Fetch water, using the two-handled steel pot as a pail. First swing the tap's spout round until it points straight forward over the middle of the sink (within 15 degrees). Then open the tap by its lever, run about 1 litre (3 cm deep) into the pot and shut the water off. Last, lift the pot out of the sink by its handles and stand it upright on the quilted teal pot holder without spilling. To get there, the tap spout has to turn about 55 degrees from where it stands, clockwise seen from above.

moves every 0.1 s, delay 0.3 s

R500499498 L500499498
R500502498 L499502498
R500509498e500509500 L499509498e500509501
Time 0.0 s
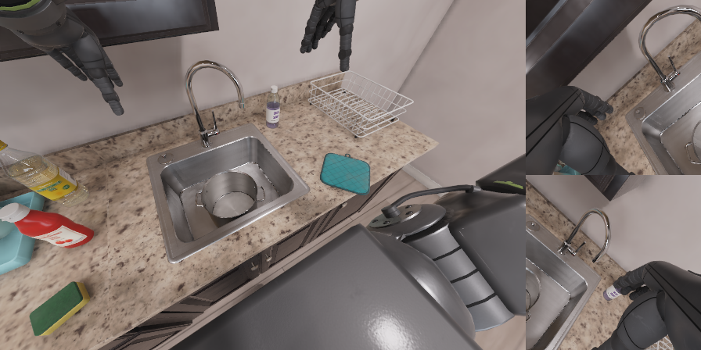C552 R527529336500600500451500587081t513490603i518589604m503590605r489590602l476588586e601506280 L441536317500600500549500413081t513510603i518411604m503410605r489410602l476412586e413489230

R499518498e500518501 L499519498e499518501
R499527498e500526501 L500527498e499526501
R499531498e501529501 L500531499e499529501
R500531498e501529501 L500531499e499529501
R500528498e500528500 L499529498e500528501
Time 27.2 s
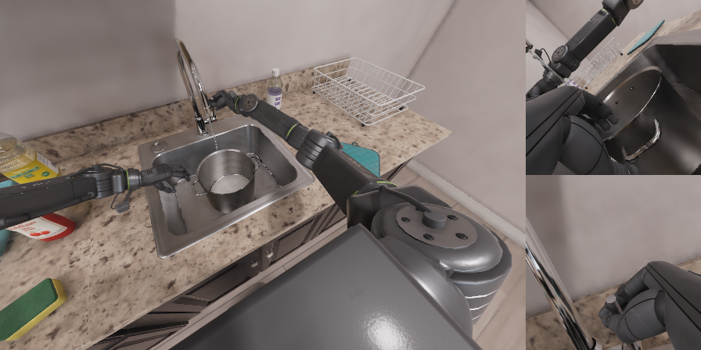C552 R449594409408538495486479597000t512537602i518541605m504541605r489550603l477540592e537582328 L431621332535591523423542452050t512492605i517430605m504429605r490429602l477427592e391549253

R512508487516487498500
R510507490512490498500
R509505493508494499500
hold
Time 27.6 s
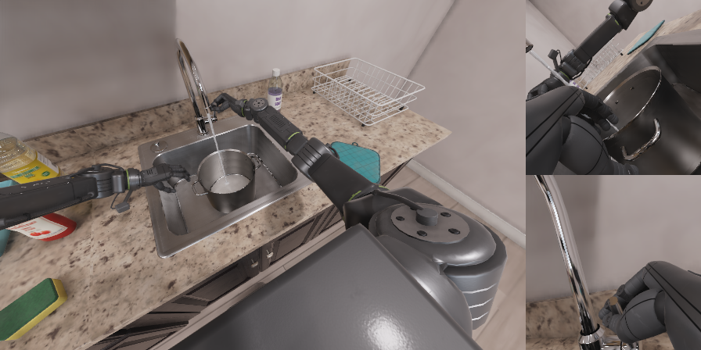C552 R451596405410541487469460586000t512538602i518540605m504541605r489552603l477540592e535586326 L432621332536591523423542452050t512492605i517430605m504429605r490429602l477427592e391549253

Rt508532479r502485493
R506501497499499499500
Rr501486493 L502499499500500500500
Rr500487494
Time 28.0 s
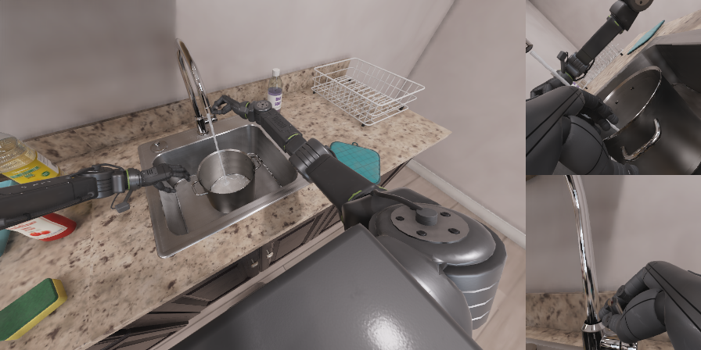C552 R452598403412544485462450578000t512538602i518541605m505541605r489552603l477540592e534586326 L432621332536591523423542452050t512492605i517430605m504429605r490429602l477427592e391549253

hold
Rm499488493r501488495 Li500499500
Ri497477486m499489493 Lt500502500i501496501m500498500r500501500
Lt500508501i501490501m500493501r500514496l501508500
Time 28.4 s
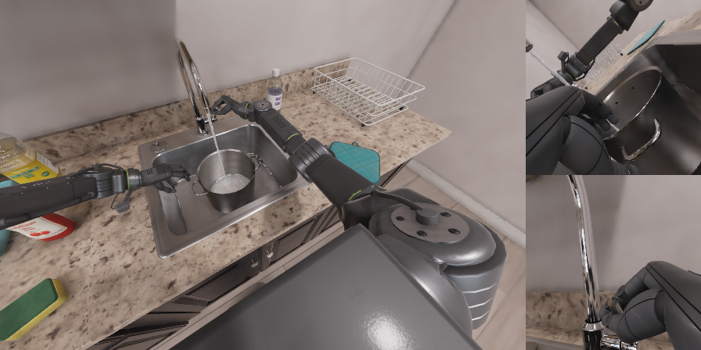C552 R452598402412544484461450577000t512538602i518541605m505541605r490553602l477540592e533586326 L431621332536591522423542452050t512492605i517430605m504429605r490429602l477427592e391549253

R507500498 Lt500514500i502485500m501487501r501529482l504529493
Rm500488493 Lt500515498i502487498m502485500r502533463l505539474
Li501492498m501488499r501521463l503528462
Ri497478487 Lr501507477l501510468
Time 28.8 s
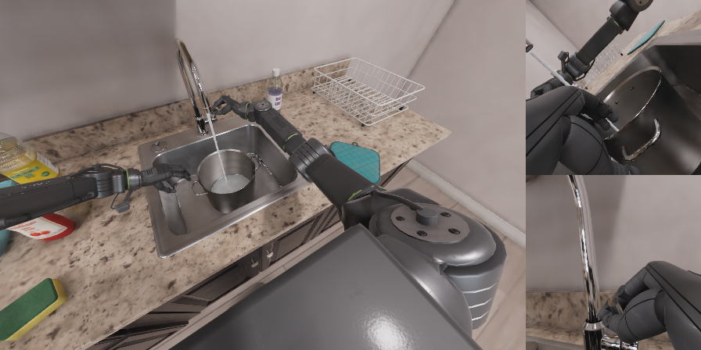C552 R452598402412544484461450577000t512538602i518540605m505541605r490553602l477540592e533586326 L431621332536591522423542452057t512495605i518425606m504427605r490434601l478430592e391549253

Rt509530479i498479487m501488492 Ll500500486
Ri498480488r501488494 Ll500499495
Ri498479488 Lr500500498l500499497
Rt509530480r501488495 Lt500492502i500504501m500503500r500500496
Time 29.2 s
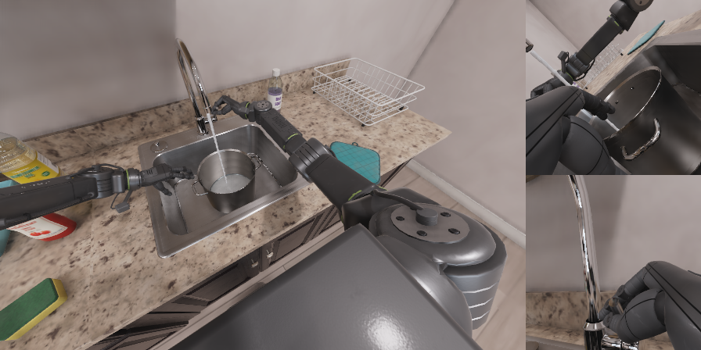C552 R452598402412544484461450577000t511538602i518540604m503542605r489553602l477540592e534586326 L432621332536591522423542452081t512509603i520413605m505411605r491466561l482468556e391549253

R507500499i498478487m501487492r501489496 Lt500486502i500509501m500509500
Rt509530481i497477486 Lt500484501i500511500m500512500
Lt500489500m500512500
Ri497478487m501487491 Lt500491500i501503498m500512500
